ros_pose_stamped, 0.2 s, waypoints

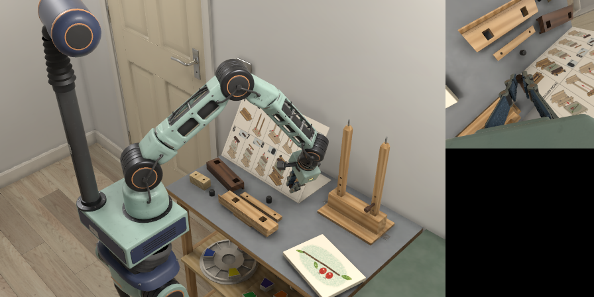R 527 -140 133, 17 44 -88, 28 84 47, 15. Base. Camera -600 -1084 1350, 53 61 -58, 74 -68 -4
pose: {position: {x: 0.5270, y: -0.1395, z: 0.1335}, orientation: {x: 0.159, y: 0.957, z: 0.239, w: 0.049}}
gripper: {position: 0.0153}
base: {forward: 0.0000, left: 0.0000, turn_left: 0.000}

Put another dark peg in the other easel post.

pose: {position: {x: 0.5529, y: -0.2154, z: 0.1315}, orientation: {x: 0.087, y: 0.957, z: 0.220, w: 0.170}}
gripper: {position: 0.0004}
base: {forward: -0.0006, left: -0.0003, turn_left: 0.000}
